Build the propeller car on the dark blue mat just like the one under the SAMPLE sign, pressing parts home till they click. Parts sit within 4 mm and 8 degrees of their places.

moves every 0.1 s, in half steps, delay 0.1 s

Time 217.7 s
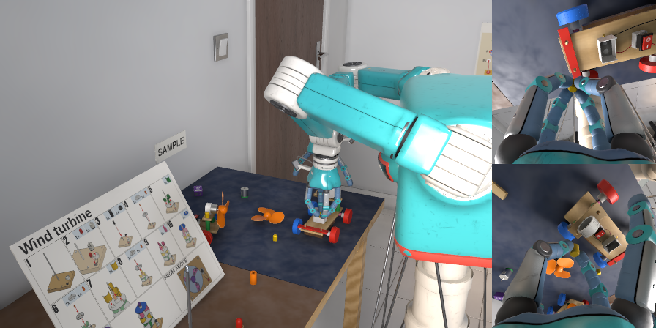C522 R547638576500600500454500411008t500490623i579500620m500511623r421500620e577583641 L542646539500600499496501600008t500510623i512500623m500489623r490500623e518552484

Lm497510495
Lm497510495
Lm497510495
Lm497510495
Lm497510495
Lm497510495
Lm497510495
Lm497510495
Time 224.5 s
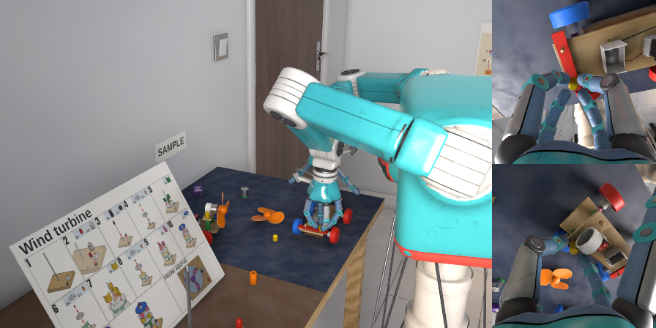C522 R547647575501600500453501411021t500482623i596500609m500516623r405500610e577589640 L543655539500600500496500600019t500516623i517500623m500483623r483500623e517558486

Li499500500m500501500r502500500
hold
Rt500505500m500496500 Lt500495500i495500500m500504500r504500500
Li495500500m500505500r505500500
Rt500506500m500495500 Lt500495500i495500500r505500500
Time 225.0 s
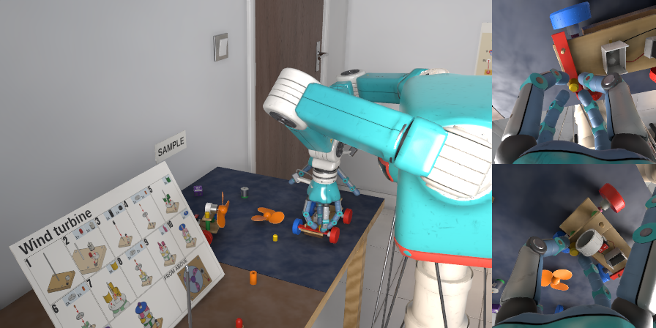C522 R547648575501600500453501411018t500484623i596500609m500516623r405500610e577589640 L543655539500600500496500600020t500516623i517500623m500483623r483500623e517558486

Rt500506500m500495500 Lt500495500i494500500m500505500r506500500
Rt500501500m500495500 Lt500495500i494500500m500505500r505500500
Rt500502499m500498499 Lt500500499i496500500m500505500r506500500
Rt500506497i499500501m500493496r500500499 Lt500496498i495500497m500504498r505500497
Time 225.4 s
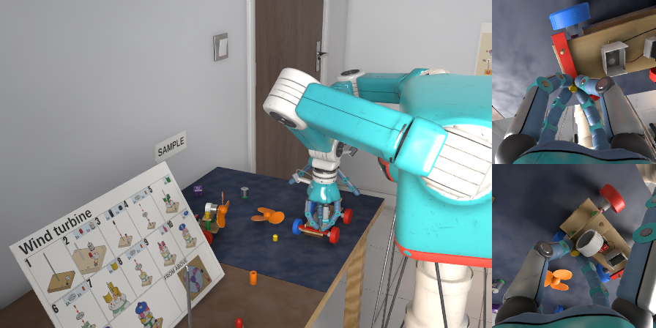C522 R547648575501600500453501411010t500489624i596500609m500512624r405500610e577589640 L543655539500600500496500600010t500511624i512500624m500488624r488500624e517558486

Rt500508496i496500503m500492495r503500502 Lt500493496i490500494m500509495r510500494
R500498500t500508496i494500505m500491495r505500504 Lt500492496r509500494
R501490498i495500504r504500503 L501492498
R501484498i495500504r502500502 L503484500t500494497
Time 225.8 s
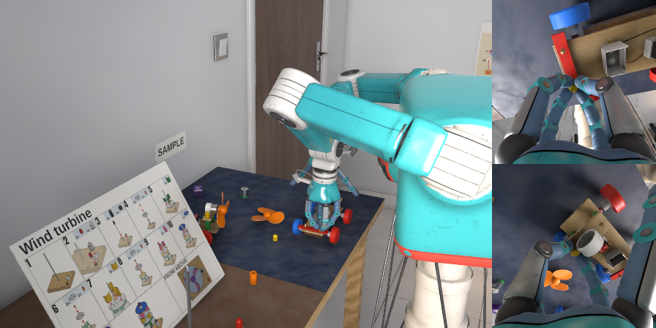C522 R547648575501600500453501412008t500490624i592500612m500511623r410500614e577589640 L543655539500600500496500600008t500510623i511500624m500489623r489500623e517558486

Ri495500504 L502486501
hold
hold
hold
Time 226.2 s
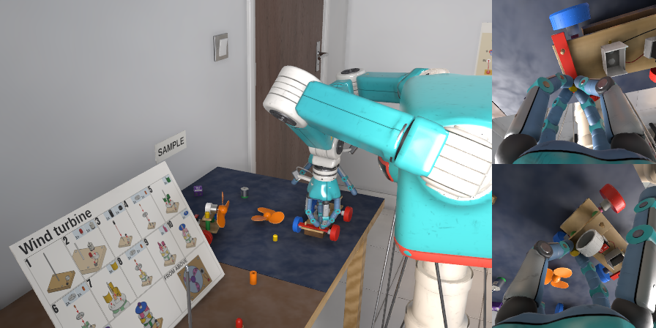C522 R547646575501600500453501412008t500490624i587500616m500511623r413500616e577588640 L543654539500600500496500600008t500510623i511500624m500489623r489500623e517557486

Rr501500501
hold
L502496501
hold
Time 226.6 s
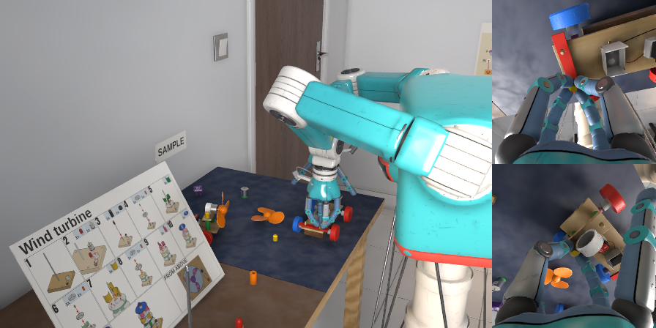C522 R547646575501600500453501412008t500490624i586500617m500511623r413500616e577588640 L543654539500600500496500600008t500510623i511500624m500489623r489500623e517557486

hold
hold
R501500498 L502504501
R501504498 L502512501
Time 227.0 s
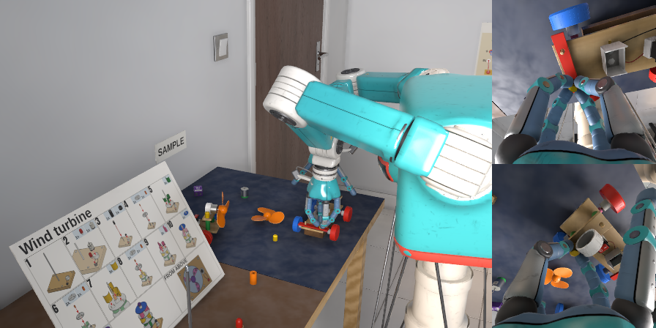C522 R547646575501600500453501412008t500490624i586500617m500511623r414500617e577588640 L543654539500600500496500600008t500510623i511500624m500489623r489500623e517557486

R501508498
R501508498
hold
hold
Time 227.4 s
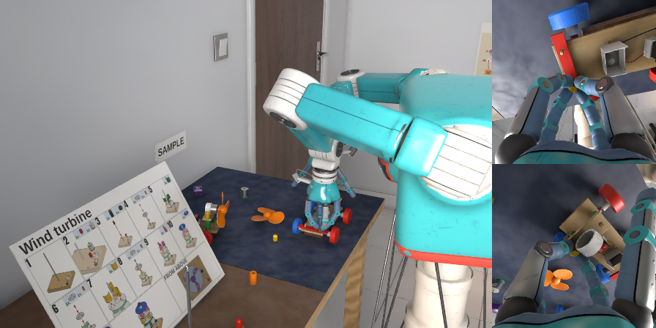C522 R547648575501600501453501412008t500490624i586500617m500511623r414500617e577589640 L543655539500600500496500600008t500510623i511500624m500488623r489500623e518559487

hold
Rt500504498m500496498 Lt500497499i495500498m500505498r504500498
Rt500501500m500499500 Lt500501500i499500500m500501500r501500500
Rt500499500m500502500 Lt500502500i501500500m500498500r499500500
R501496498t500497500m500503500 L502494501t500503500i503500500m500497500r497500500
R503480500t500496499m500504499 L503474500t500504499i504500499m500496499r496500499
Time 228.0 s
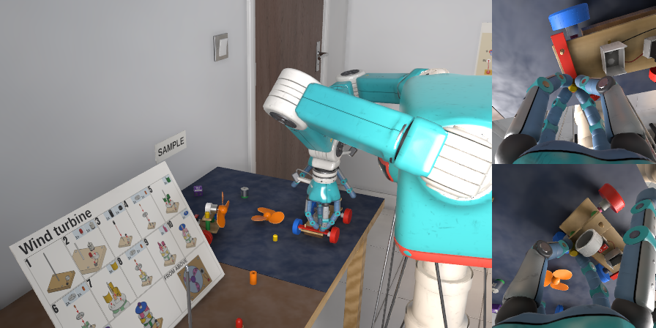C522 R547648575501600500453501412011t500488624i586500617m500512623r414500617e577589640 L543655540500600500496500600012t500512623i512500624m500487624r488500624e518559487

R502460501m500503500 L498452496t500504499i505500499m500496499r496500499e500464487
R500446503t500497499i503500498r497500498 L484440479500502500500t500503500i503500500m500498500r497500500
R498442506i505500496r495500496 L469440462499504502500i502500500
R492448522t500499500r493500494 L455446448499504502500
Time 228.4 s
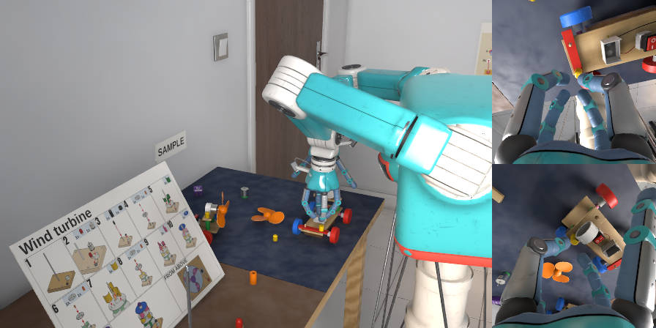C522 R547639575501600500453501412018t500484623i587500616m500515623r413500616e577585640 L540646537500600501497499600019t500516623i516500623m500483623r484500623e517552483

R485454540499500502500m500501500r494500495 L450452444499506502500m500501500
R484462541i504500497r494500495 L457460452499506502500
R489472532 L469468465499504502500
R495484519i508500493r494500495 L484482479
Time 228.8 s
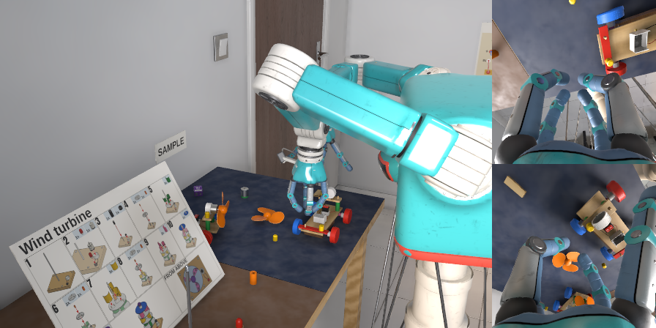C522 R544631583500600500453500412019t500483623i589500614m500516623r408500613e582578644 L530636526499600500501500600019t500516623i517500623m500484623r484500623e512545469

Ri506500495r497500497
Ri503500497r497500497
Ri503500497
hold
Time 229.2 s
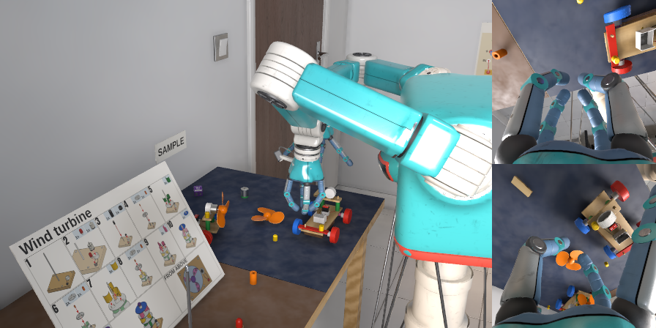C522 R544630584501600500453500412019t500483623i594500610m500516623r405500609e583576644 L529635525498600500501500600019t500516623i517500623m500484623r484500623e511543466

B500500495
B500500486
B500500473
B500500462
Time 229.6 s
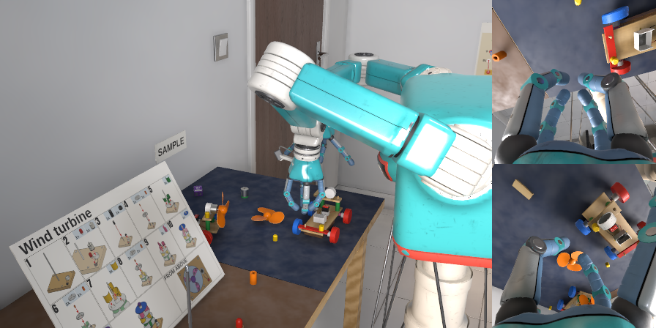C522 R545630585501600500451500413019t500483623i596500608m500516623r404500608e585576644 L529635526499600500504500600019t500516623i517500623m500484623r484500623e511543467

B500498454
R502498501 L500498503 B500497446
B500496438
B500494432
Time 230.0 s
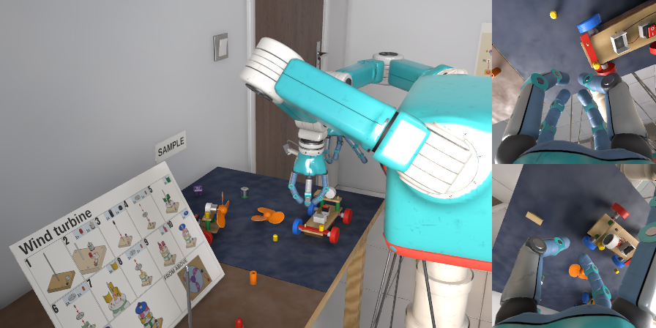C522 R558629592501600500439500421019t500483623i596500608m500516623r404500608e604576645 L533635536498600500518500598019t500516623i517500623m500484623r484500623e506543479

B500491429
B501489425
R502498501 B501487423
R502498501 B500484424
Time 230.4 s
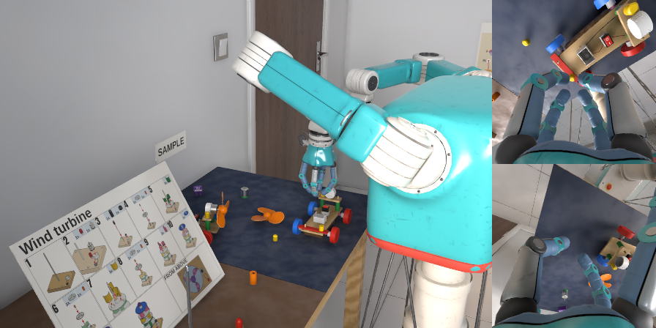C522 R578629599500600500423500436019t500483623i596500608m500516623r404500608e633576641 L541635550498600500540500592019t500516623i517500623m500484623r484500623e502543499

L500498500 B500481427
B501479426
B502476428
B502474435
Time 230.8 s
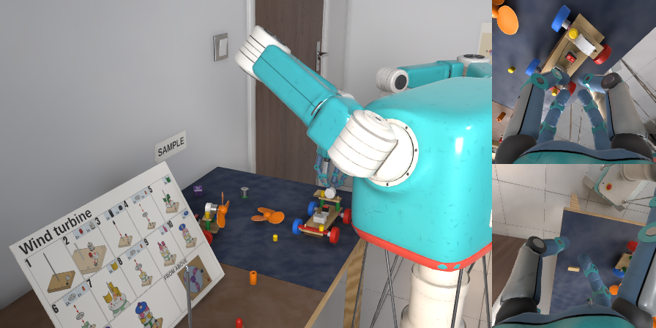C522 R599629602500600500411500455019t500483623i596500608m500516623r404500608e663576629 L552635562499600501559500581019t500516623i517500623m500484623r484500623e503543522

B503472440
B504470448
B504468460
B504466476
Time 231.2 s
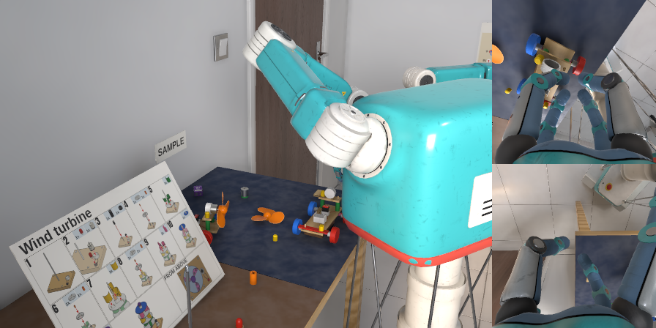C522 R616629601500600500404500472019t500483623i596500608m500516623r404500608e685576615 L563635570499600501573500568019t500516623i517500623m500484623r484500623e508543541

B503465481
R501496498 B503464490
Re497492500
L500498497
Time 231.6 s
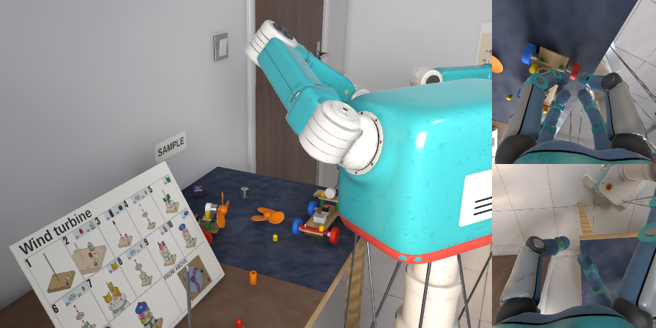C522 R620630601500600499403500477019t500483623i596500608m500516623r404500608e691576610 L565635573499600501576500565019t500516623i517500623m500484623r484500623e509543547

hold
hold
hold
hold
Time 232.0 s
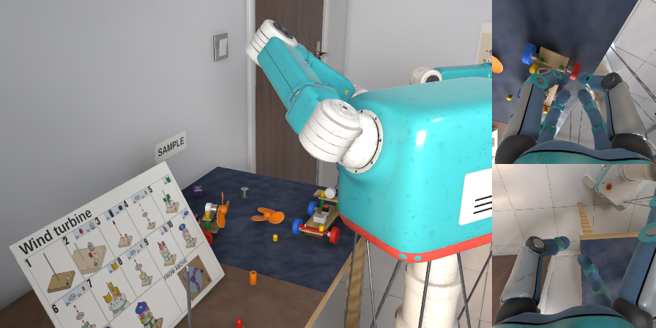C522 R619629601500600499403500477019t500483623i596500608m500516623r404500608e691575610 L565635573499600501576500565019t500516623i517500623m500484623r484500623e509543547

hold
L474498500500502500500t500502500i502500500m500498500r498500500 B500500500
L446498500502504501500
L423496499500506503500
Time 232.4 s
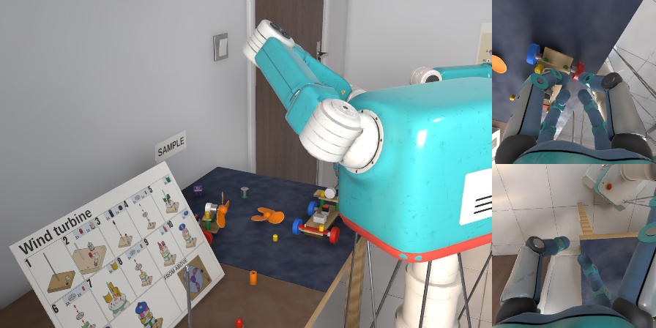C522 R619630601500600499403500477019t500483623i596500608m500516623r404500608e691575610 L561635573499600501577500564021t500517623i517500623m500483623r483500623e507543546

L409496501500508503500
L401498501500510503500
L401496501500510503500
L401496501502508504500e441500455
